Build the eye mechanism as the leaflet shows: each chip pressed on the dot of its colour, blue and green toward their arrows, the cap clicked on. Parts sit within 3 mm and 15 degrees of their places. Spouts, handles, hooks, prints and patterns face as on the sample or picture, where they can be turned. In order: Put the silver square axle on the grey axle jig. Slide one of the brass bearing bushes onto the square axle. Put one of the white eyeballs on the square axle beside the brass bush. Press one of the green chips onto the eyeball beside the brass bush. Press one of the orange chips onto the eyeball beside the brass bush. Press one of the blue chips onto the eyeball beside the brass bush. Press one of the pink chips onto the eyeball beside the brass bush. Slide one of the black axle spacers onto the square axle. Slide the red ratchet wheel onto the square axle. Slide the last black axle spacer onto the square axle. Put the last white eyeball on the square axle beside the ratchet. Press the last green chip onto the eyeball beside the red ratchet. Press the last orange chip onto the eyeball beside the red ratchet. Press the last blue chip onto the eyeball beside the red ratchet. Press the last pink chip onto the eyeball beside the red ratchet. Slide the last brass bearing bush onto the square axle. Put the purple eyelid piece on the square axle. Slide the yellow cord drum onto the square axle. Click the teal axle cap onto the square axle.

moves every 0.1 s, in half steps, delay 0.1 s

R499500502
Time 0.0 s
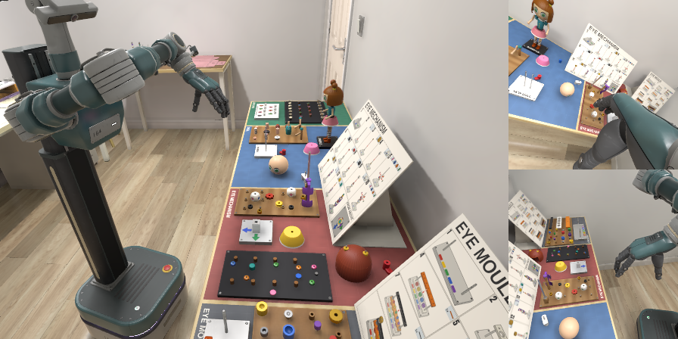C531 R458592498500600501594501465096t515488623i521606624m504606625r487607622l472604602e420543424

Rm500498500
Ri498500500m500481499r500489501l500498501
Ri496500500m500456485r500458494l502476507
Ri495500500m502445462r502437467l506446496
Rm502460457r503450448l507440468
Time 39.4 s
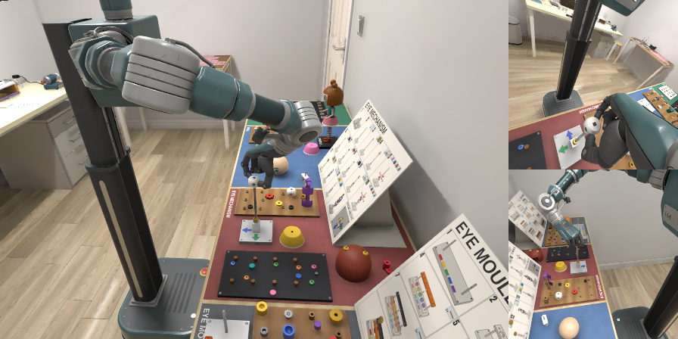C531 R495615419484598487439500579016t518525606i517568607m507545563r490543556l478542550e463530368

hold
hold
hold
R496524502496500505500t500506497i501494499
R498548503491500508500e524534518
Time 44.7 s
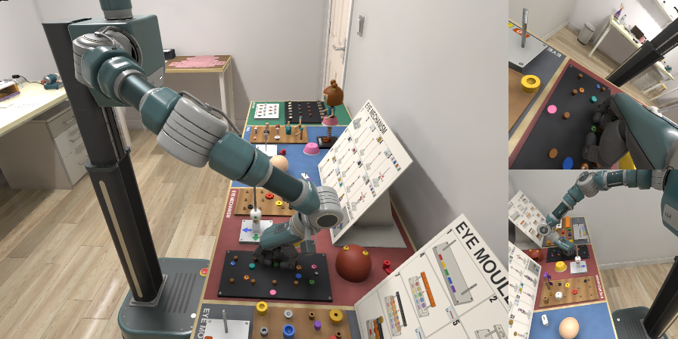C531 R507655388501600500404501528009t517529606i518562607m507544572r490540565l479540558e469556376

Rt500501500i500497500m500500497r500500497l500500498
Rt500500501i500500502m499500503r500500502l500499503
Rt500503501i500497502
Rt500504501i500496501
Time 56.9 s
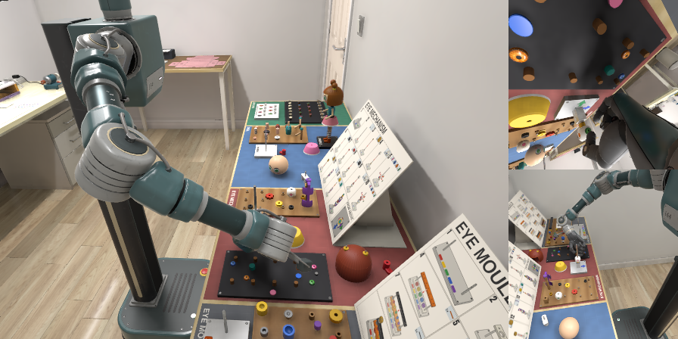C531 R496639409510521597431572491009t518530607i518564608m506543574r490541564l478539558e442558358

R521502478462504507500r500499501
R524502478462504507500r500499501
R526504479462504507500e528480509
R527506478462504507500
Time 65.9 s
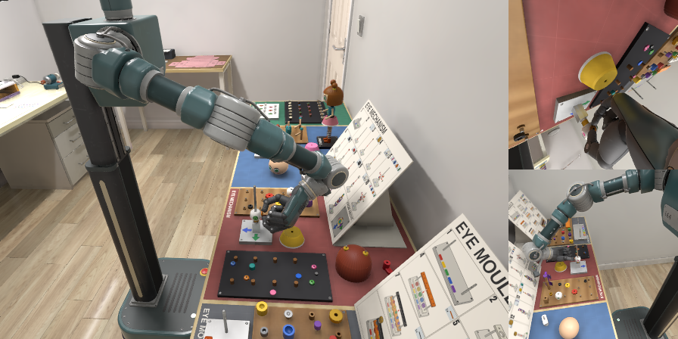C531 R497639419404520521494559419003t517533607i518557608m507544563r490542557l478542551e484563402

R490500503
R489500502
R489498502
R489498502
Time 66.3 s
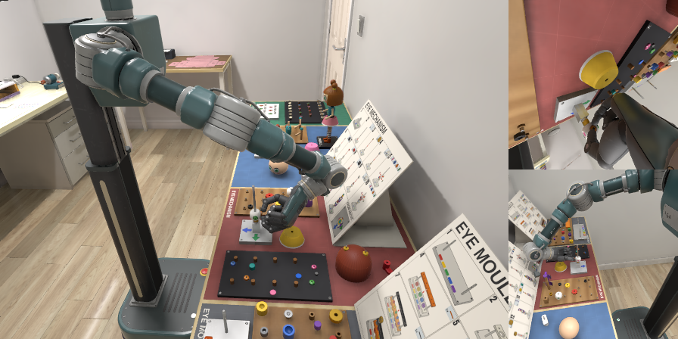C531 R497639419404520521494559420003t517533607i518557608m507544563r490543556l478542551e483563401

R490500503
R495500504
R499500502
R502500501
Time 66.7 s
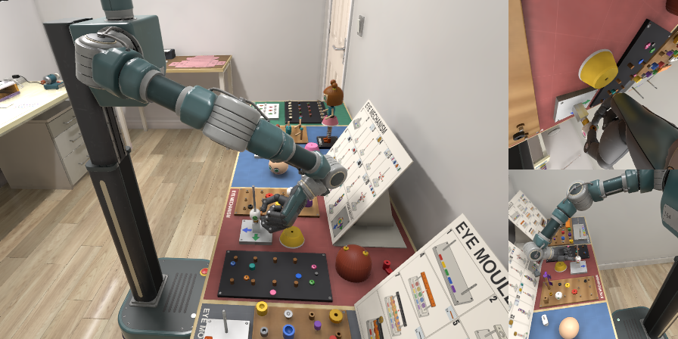C531 R497639419404519522494559420002t518533607i518557608m507544563r490543556l478542551e483563401

R502500501
R503500502
R503500502
R503498502
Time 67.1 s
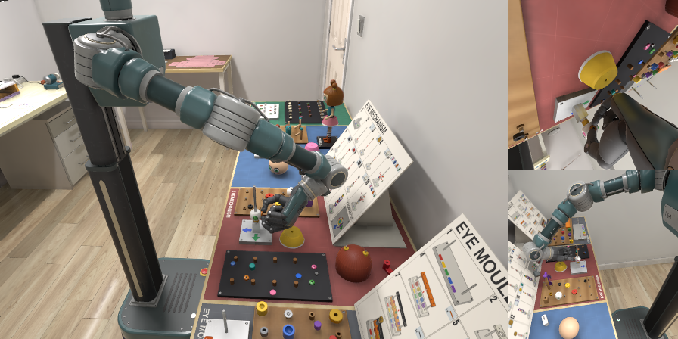C531 R498639419404519522494559420002t517533607i518557608m507544563r490543556l478542551e484564403

R502498501
hold
R502498501
hold
hold
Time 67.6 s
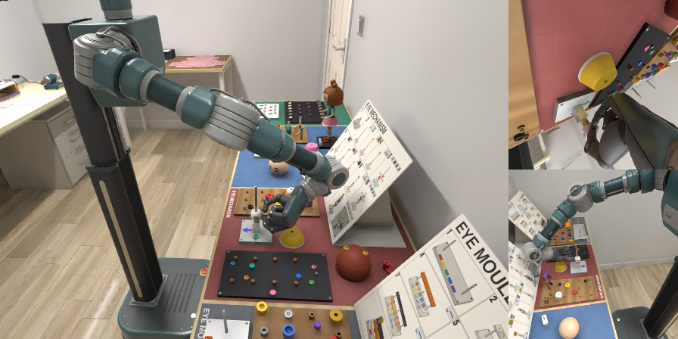C531 R498639418404519521494559420003t517533607i518557608m507544563r490543556l478542551e484564403

R498498503i501494497
R495498504t500503499i500497499
Rt500499500i500501500
hold
R497498500t500498500i500502500
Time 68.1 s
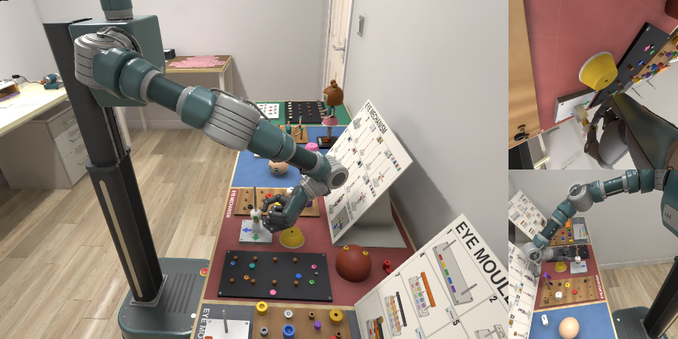C531 R498639419404519521494559419004t517532607i518558608m507544563r490543556l478542551e484564402

Rt500496500i499506500m500500502r500499502l500499501
Ri499506500m500499506l500498503
Rt500498499m500498507r500498506l501497504
R496498502m500499507r500500504l501499505
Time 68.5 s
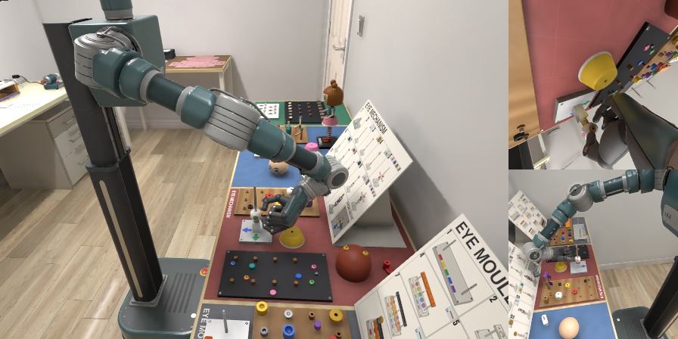C531 R498639419404519521494559420009t517529607i518564608m507543570r490541561l478539555e484564402

Rt500501499m500500505r500500503
Rr500500502l500500503
Rr500500502
Rm500501501r500500502l500500502
Rr500500502
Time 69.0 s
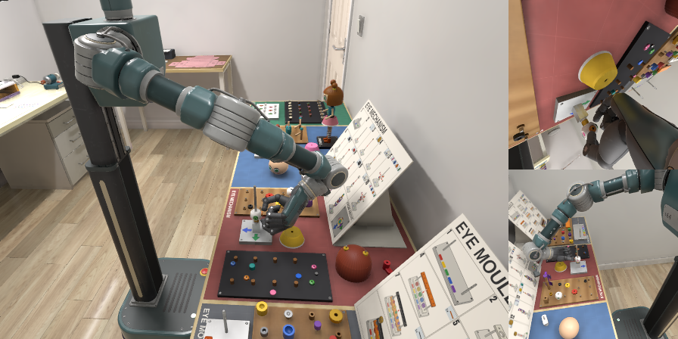C531 R497639418404519522494559420009t517530606i517564608m507544574r490541565l478539559e484564402

R504498501
R516498499498504499500r500499501
R518494496491510498500r500499501
R510486490484520498500
R498480483478526499500e500484490
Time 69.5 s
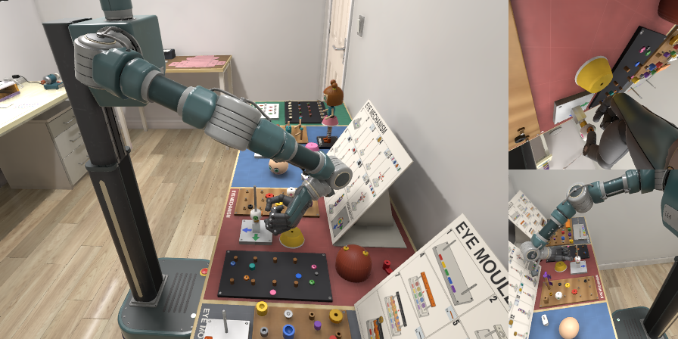C531 R501638418406522527488554417009t517530606i517564608m507544574r490540566l478539559e484564404

R490474480476530499500e498476479
R489472482474530498500e498474473
R487474480474530498500e493476470
R486478482477530498500e491478468
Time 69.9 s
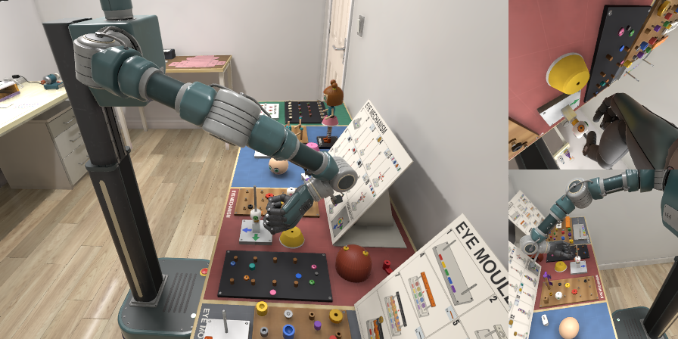C531 R500634414413528541473541413009t517530606i517564608m507544574r490540566l478539559e483558398

R485480484476532499500
R483482482476532499500
R483482482476530499500
R482484484476530499500
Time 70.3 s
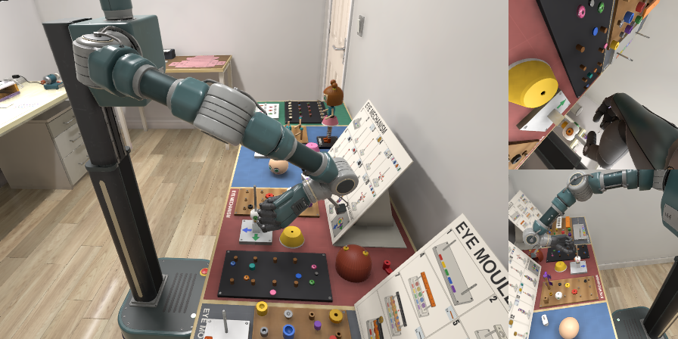C531 R497630410426539555451525416009t517530606i517564608m507544574r490540566l478539559e480554390

R482488487477532500500
R482490487477532500500
R482492487476530499500
R481494486476530499500
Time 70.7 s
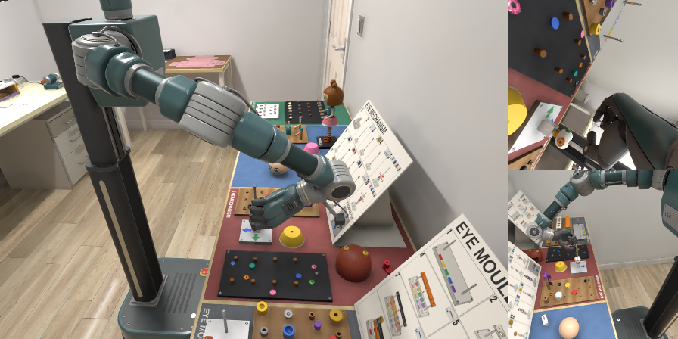C531 R494628407439549563433511426009t517530606i517564608m507544574r490540566l478539559e475551382

R480498487477530500500
R481500488477532500500
R481500488476532499500e478482473
R481502488476530499500
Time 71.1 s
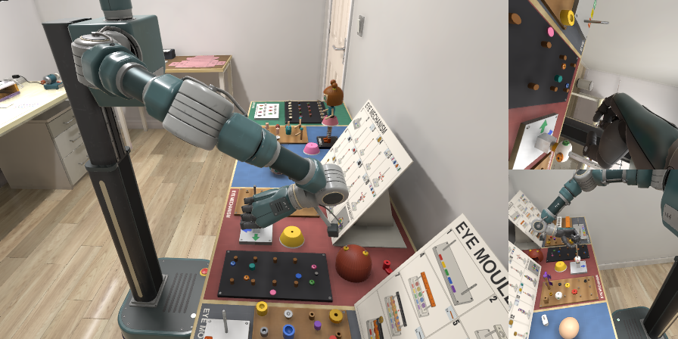C531 R492629404452558566420501440009t517530606i517564608m507544574r490540566l478539559e470547375

R480506490477530500500
R480508490477530500500
R483508490474532501500
R483510490474532501500
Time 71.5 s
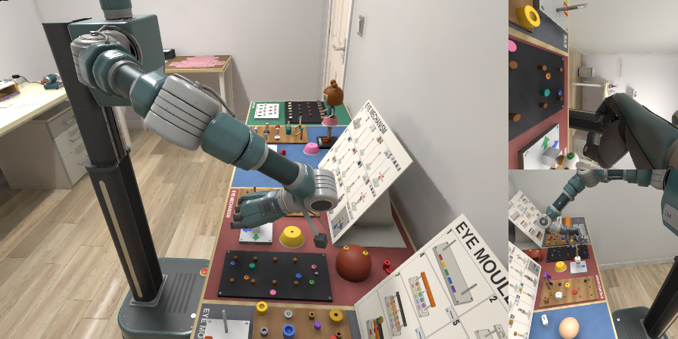C531 R488631401468571563407491463009t517530606i517564608m507544574r490540566l478539559e465545370

R482512491477530500500
R482512491477530500500e471506476
R483514490476530502500e470510477
R483516490474530501500
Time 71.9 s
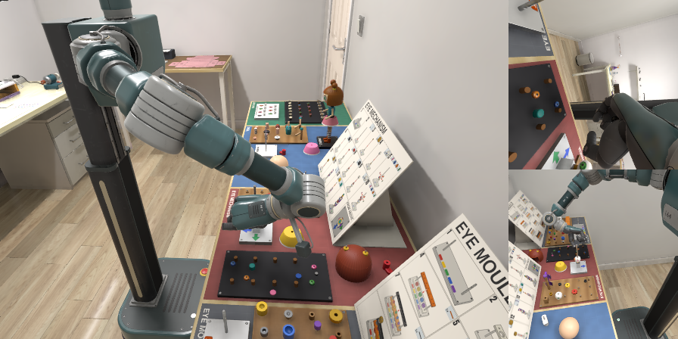C531 R486634399481581555402486487009t517530606i517564608m507544574r490540566l478539559e459545365

R484518491474530501500e466506479
R484518491474532501500e466510479
R484520491476532502500
R484520491477530500500
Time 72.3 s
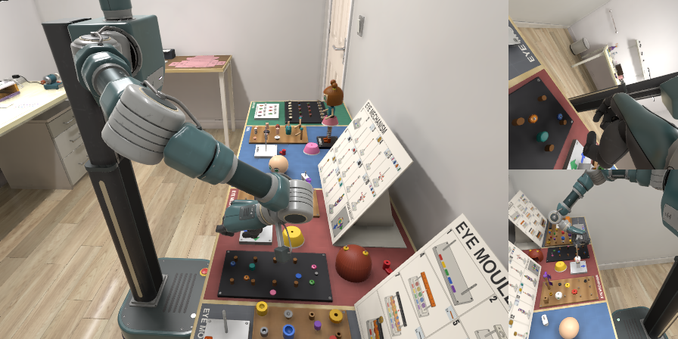C531 R483638396490589544402485509009t517530606i517564608m507544574r490540566l478539559e452546361

R484520491476530502500
R487518490474530501500
R488520489474530501500e478508489
R490520490474530501500e476510489
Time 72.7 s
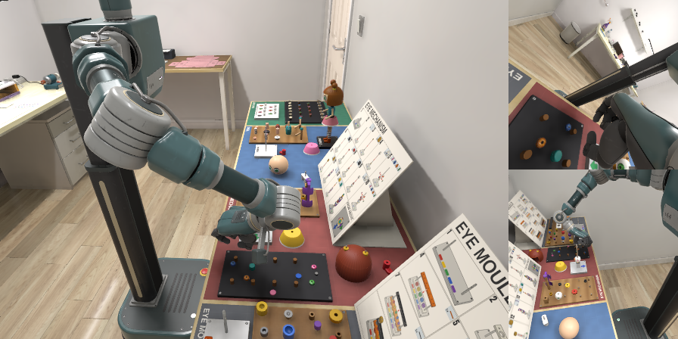C531 R481643393498596527407488535009t517530606i517564608m507544574r490540566l478539559e448546358

R490520490476530502500e483506492
R492518494476530502500
R494520495474528501500
R495516496477526500500
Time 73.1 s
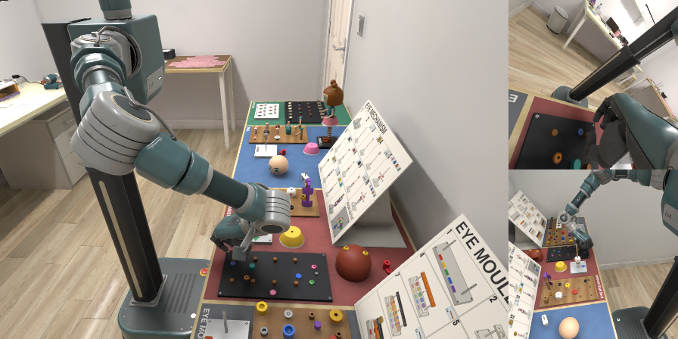C531 R480647390500599512416494554009t517530606i517564608m507544574r490540566l478539559e445547357

R496512499482520501500
R499508502489514502500
R499504502494506501500
hold
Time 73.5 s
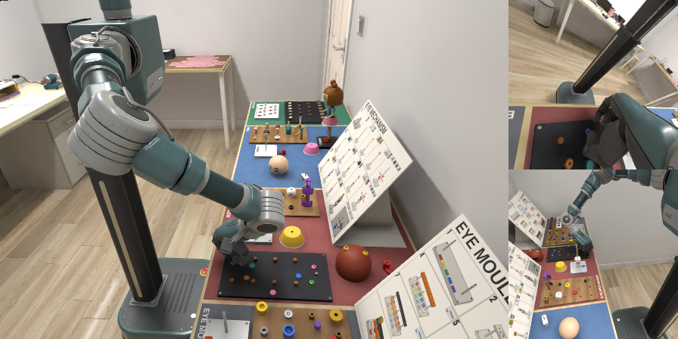C531 R480650389500600500424500565009t517530606i517564608m507544574r490540566l478539559e445547357

hold
R498498503
R498502503
R500510503
R500516503
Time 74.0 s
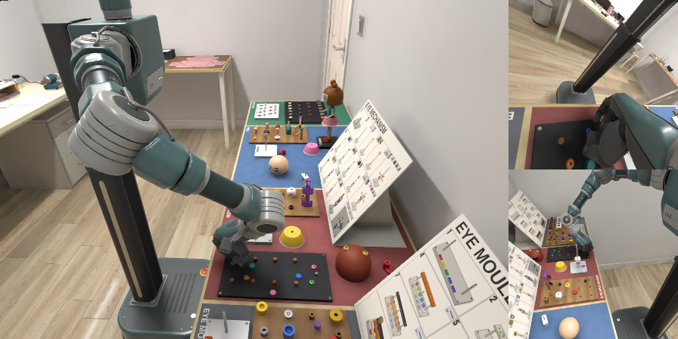C531 R479651389500600500424500565009t517530606i517564608m507544574r490540566l478539559e445547357

R500518503
R498516503
R496512502
R499506502
